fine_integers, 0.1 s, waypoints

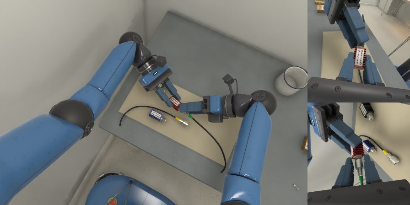R 517 17 113, -32 79 -53, 30 -44 -85, 26. L 527 68 100, -31 -85 -42, -94 34 0, 24. Base. Camera 268 3 871, 27 14 -95, 48 -88 0
51747,1700,11297,-20627,-5276,1656,2612,52732,6818,10019,11991,-17173,7629,2424,0,0,0

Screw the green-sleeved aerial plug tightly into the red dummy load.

51284,2046,11614,-22690,-12711,-3665,2612,52719,6794,10126,12021,-17212,7630,0,-9,-41,0
